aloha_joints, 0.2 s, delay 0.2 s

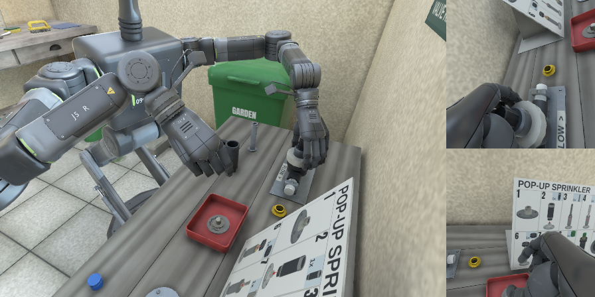R joints 89 48 -58 120 61 -88 88, 515 -135 190, 11 41 -90, 97 -26 0, 24, tips 15 20 124, 16 74 125, 7 44 74, -10 40 66, -22 39 59. L joints 106 46 -97 95 89 -51 10, 577 150 82, 0 0 -100, -75 66 0, 76, tips 15 -1 125, 21 -92 126, 4 -93 126, -13 -89 122, -28 -91 109. Torso joints 188. Base. Camera 769 -434 511, -52 63 -58, 76 65 2
[1.858, 0.802, -1.696, 1.666, 1.550, -0.897, 0.179, 0.79, 0.015, -0.001, 0.125, 0.021, -0.092, 0.126, 0.004, -0.093, 0.126, -0.013, -0.089, 0.122, -0.028, -0.091, 0.109, 1.557, 0.837, -1.005, 2.099, 1.072, -1.538, 1.534, 0.25, 0.015, 0.020, 0.124, 0.016, 0.074, 0.125, 0.007, 0.044, 0.074, -0.010, 0.040, 0.066, -0.022, 0.039, 0.059, 0.188, 0.000, 0.000, 0.000]

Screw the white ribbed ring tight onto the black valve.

[1.959, 0.692, -1.817, 1.801, 1.113, -1.187, 1.258, 0.80, 0.015, 0.000, 0.125, 0.020, -0.093, 0.126, 0.004, -0.093, 0.126, -0.013, -0.094, 0.122, -0.027, -0.094, 0.107, 1.556, 0.837, -1.005, 2.099, 1.071, -1.537, 1.534, 0.25, 0.015, 0.020, 0.124, 0.016, 0.073, 0.125, 0.007, 0.044, 0.074, -0.010, 0.040, 0.066, -0.021, 0.039, 0.059, 0.188, 0.000, 0.000, 0.000]
